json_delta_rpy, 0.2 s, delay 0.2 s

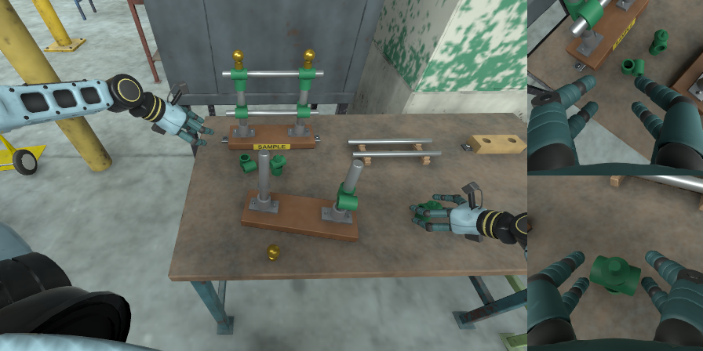R 651 -227 42, 51 58 -64, 75 -66 0, 69, tips 19 -42 131, 19 42 131, -19 42 131, -19 -42 131. L 562 412 173, 58 -34 -74, -52 -85 -1, 43, tips 18 30 131, 19 -30 132, -19 -30 131, -19 30 131. Base. Camera 126 32 609, 61 26 -75, 40 -92 0

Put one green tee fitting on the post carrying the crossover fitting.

{"right": {"middle": {"middle_x": 0.0, "middle_y": -4.1, "middle_z": 0.0}, "ring": {"ring_x": 0.0, "ring_y": 4.1, "ring_z": 0.0}}}
